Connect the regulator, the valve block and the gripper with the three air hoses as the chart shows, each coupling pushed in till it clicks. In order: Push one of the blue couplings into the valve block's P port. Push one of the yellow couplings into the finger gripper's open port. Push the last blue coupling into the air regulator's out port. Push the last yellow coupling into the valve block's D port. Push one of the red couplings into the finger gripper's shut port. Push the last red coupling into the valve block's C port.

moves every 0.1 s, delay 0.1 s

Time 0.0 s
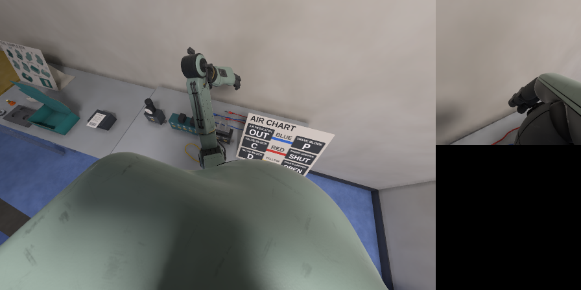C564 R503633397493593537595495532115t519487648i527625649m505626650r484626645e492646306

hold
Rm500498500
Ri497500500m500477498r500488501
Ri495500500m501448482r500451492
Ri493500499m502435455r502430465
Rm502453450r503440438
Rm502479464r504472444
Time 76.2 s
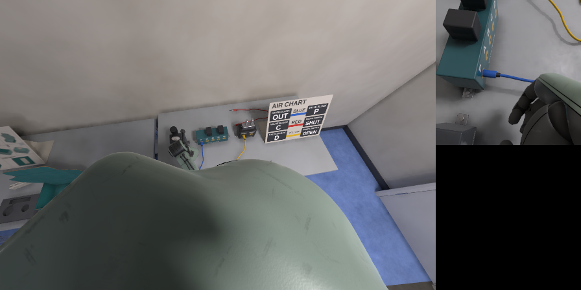C564 R453718346451576543580559489015t522532629i523580631m508552589r487548580e504666249

R561495492499518494500
R562499492499518494500
R562502492499518494500
R561503492498518494500
R560505492497518493500
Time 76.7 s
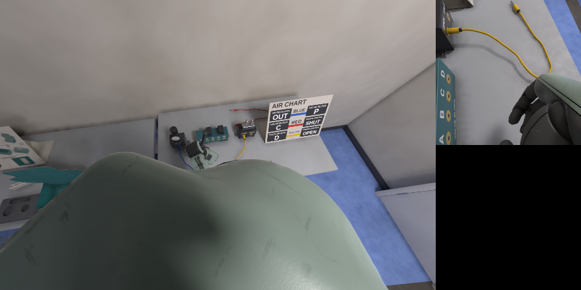C564 R488717342475581553577550461015t522532629i523580631m508552589r487548580e508666241

R561505492496518493500
R561505491495518493500
R561505490494517492500
R561506490494517492500
R561506490494517493500
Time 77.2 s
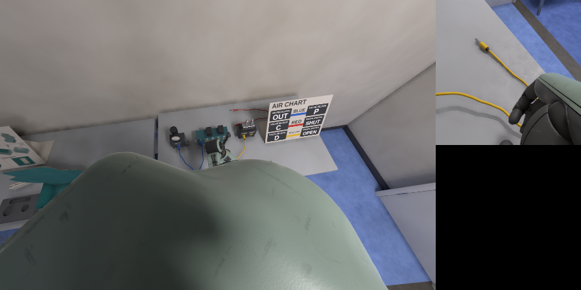C564 R522719337501587550566537434015t522532629i523580631m508552589r487548580e506666241

R561506490493517493500
R560508490493517493500
R558510490493516494500
R551511490494514495500
R543511492495511496500
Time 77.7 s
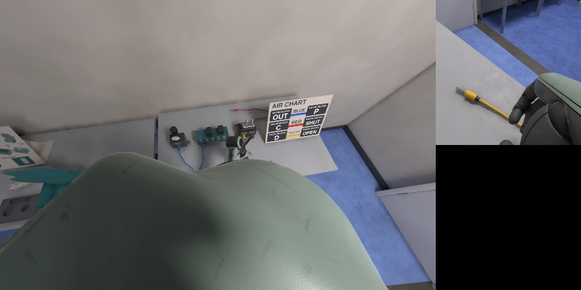C564 R553724331521591537548524415015t522532629i523580631m508552589r487548580e507666250

R532509494497508497500
R522507496498506497500
R511504498
R504501500
hold
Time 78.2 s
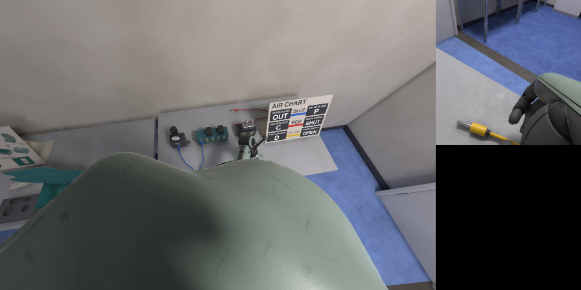C564 R569728328529591528536517408015t522532629i523580631m508552589r487548580e510666257

hold
R506504502496499498500t500502500i500498500
R513509504492498497500t500502499i500498499r500500499
R517514505491497497500t501506498i501495498m500500498r500501497
R517517505492497497500t500499500i500499500m500500501r500501500
